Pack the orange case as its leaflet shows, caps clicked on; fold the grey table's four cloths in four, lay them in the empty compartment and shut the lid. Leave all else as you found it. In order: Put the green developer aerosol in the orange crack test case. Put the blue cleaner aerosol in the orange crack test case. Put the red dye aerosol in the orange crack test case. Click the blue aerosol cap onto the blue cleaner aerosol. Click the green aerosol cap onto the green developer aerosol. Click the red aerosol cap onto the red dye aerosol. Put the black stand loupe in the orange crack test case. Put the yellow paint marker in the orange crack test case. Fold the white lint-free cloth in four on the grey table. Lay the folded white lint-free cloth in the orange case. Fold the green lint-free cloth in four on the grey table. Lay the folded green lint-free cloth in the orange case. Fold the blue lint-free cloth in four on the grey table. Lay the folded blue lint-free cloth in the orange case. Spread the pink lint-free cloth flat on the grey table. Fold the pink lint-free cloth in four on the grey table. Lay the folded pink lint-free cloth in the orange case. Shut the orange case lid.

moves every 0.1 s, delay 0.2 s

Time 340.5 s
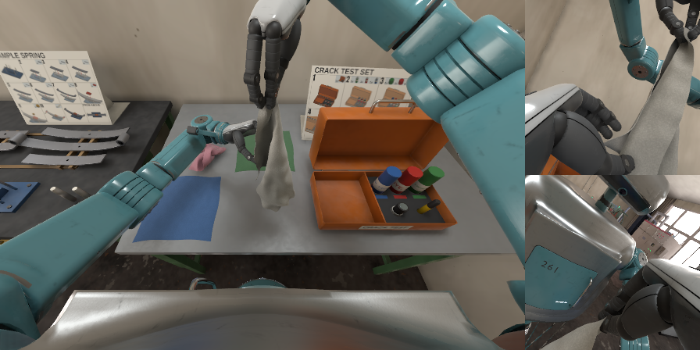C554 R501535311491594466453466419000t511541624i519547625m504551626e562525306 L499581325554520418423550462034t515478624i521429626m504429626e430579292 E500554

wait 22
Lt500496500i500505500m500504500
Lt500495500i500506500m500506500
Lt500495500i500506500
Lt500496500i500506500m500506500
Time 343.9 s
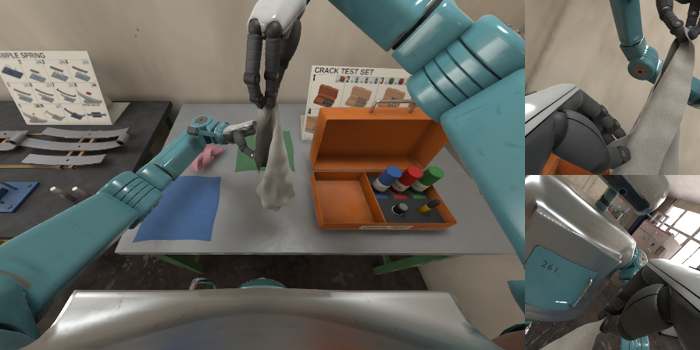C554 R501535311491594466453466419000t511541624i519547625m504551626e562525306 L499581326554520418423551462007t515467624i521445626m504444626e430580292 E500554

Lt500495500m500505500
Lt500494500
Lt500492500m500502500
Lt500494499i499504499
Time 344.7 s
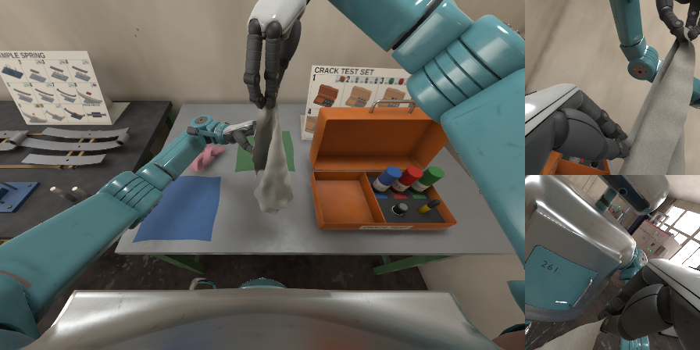C554 R501535311491594466453466419000t511541624i519547624m504551626e562525306 L499581326554520418423551462000t515462626i521450625m504453626e430580292 E500554

Li495512494
Li498513494
hold
Lt503478491
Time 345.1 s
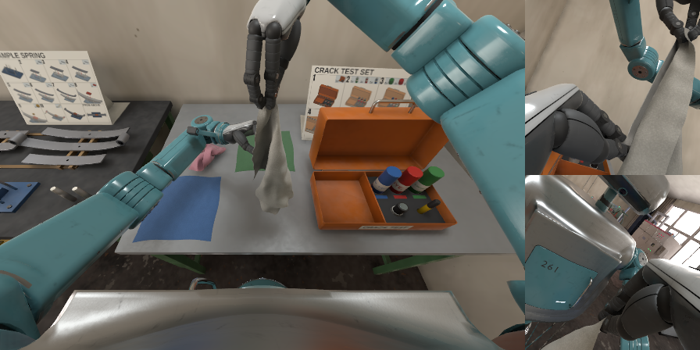C554 R501535311491594466453466419000t511541624i519547624m504551626e562525307 L499581326554520418423551462000t514460625i521453625m505453625e430580292 E500554

hold
hold
hold
hold
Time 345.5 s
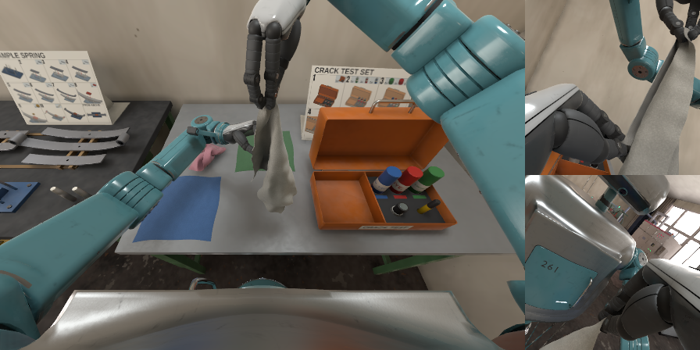C554 R501535311491594466453466419000t511541624i519547624m504551626e562525307 L499581326554520418423550462000t513460625i520452625m505453625e430580292 E500554

hold
hold
hold
hold
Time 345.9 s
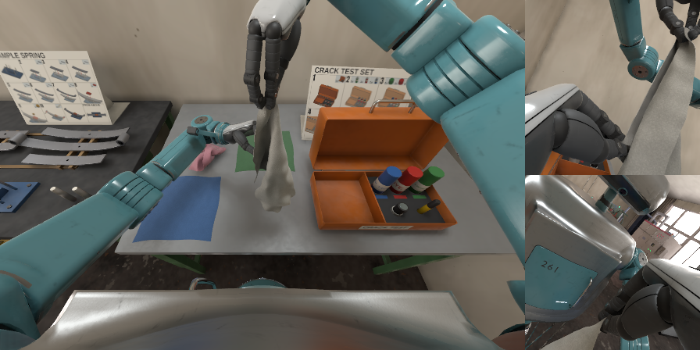C554 R501535311491594466453466419000t511541624i519547624m504551626e562525306 L499581326554520418423550462000t513460625i520452625m505453625e430580292 E500554

hold
hold
hold
hold
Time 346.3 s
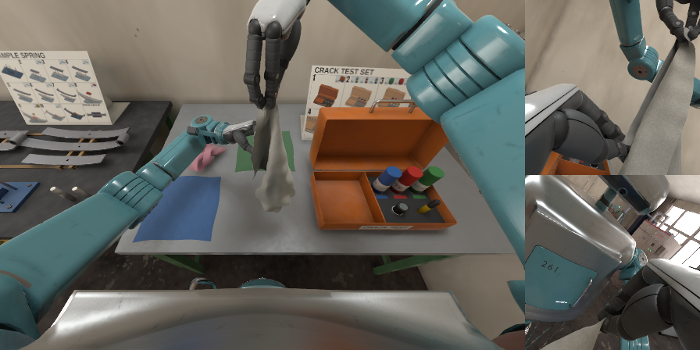C554 R501535311491594466453466419000t511541624i519547624m504551626e562525306 L499581326554520418423550462000t513460625i520452625m505453625e430580292 E500554

hold
hold
hold
hold
hold
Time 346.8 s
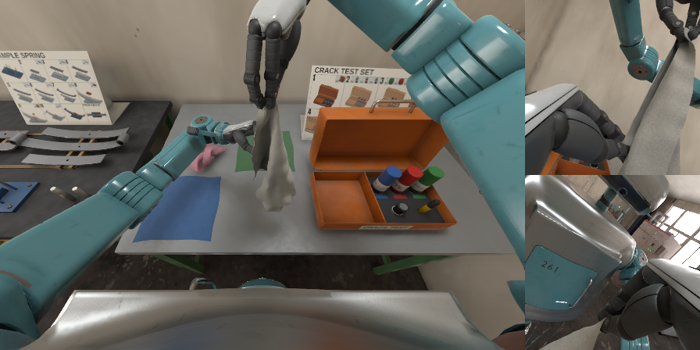C554 R501535311491594466453466419000t511541624i519547624m504551626e562525306 L499581326554520418423550462000t513460625i520452625m505453625e430580292 E500554

hold
hold
hold
hold
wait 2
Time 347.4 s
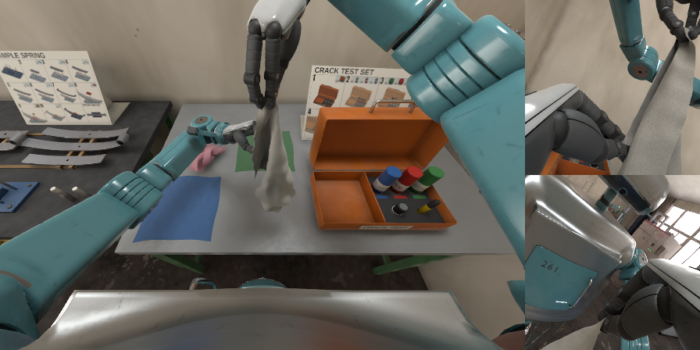C554 R501535311491594466453466419000t511541624i519547624m504551626e562525306 L499581326554520418423550462000t513460625i520452625m505453625e430580292 E500554

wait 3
R498501499501501500500 L499499501501501502500
R496503498502501500500 L497499503502501505500
R495505497502501499500 L495498506503501508500
R493506496502502499500 L494497507504501510500
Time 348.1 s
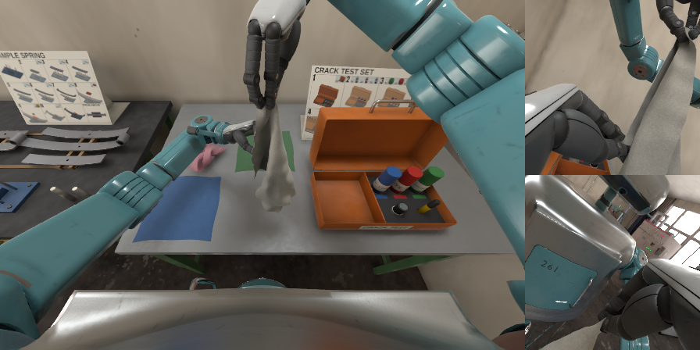C554 R501535310490594466453466419000t511541624i519547624m504551626e563525306 L499581326553521418422550462000t513460625i520452625m505453625e430579292 E500554

R491508495503502499500 L494496508505501511500
R491508494504502499500 L493496508505501512500
R491508494504502499500 L493496509505501513500i499515493
R491508495503503500500e504500500 L493496509505501513500
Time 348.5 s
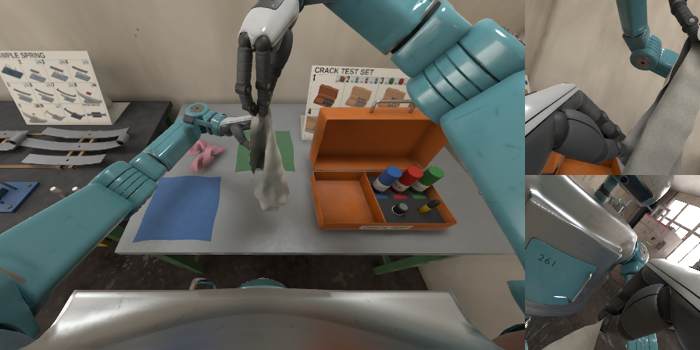C554 R498538309491595470451470419000t511541624i519547625m504551626e563526307 L497580328548532419415541466000t513459625i520452625m505453626e428574295 E500554

R491508495503503500500e503499500 L493497509505501512500
R491508495503502499500e502499499 L493497509505501512500
R491509494503502499500 L493496508505501513500
R491509494504502499500 L493496508505501513500
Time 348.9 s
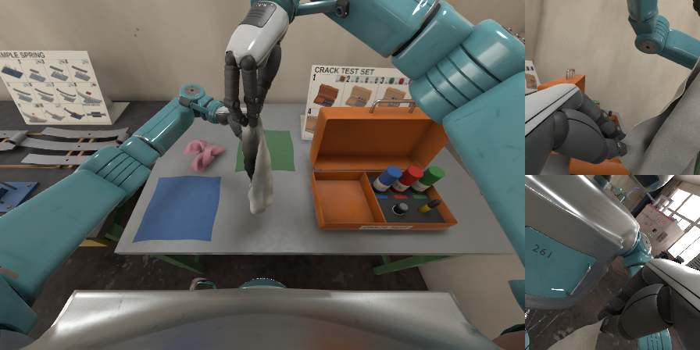C554 R494541307491596475447474419000t511541624i519547625m504551626e564525306 L493579332540546421409527469000t514459625i521451625m505453626e427567299 E500554

R491509495504502499500 L494496508506501512500
R491509495503502500500 L494496507506501512500
R491509495503503500500 L494497506505501513500
R492509496503503499500 L493496506505501513500
